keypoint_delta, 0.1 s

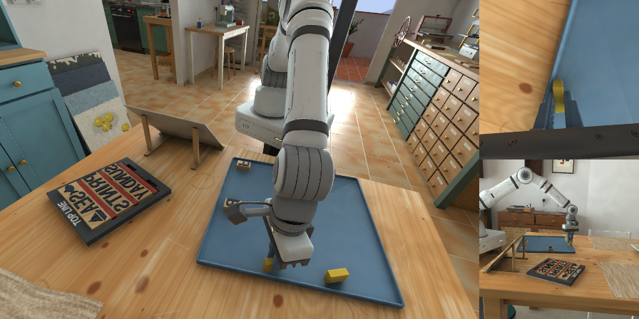R 103 417 241, 1 100 0, -19 0 98, 13. Base. Camera 460, 5 59 80, 100 -8 0

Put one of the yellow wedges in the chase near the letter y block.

R495476503500500505502500495 B500500500
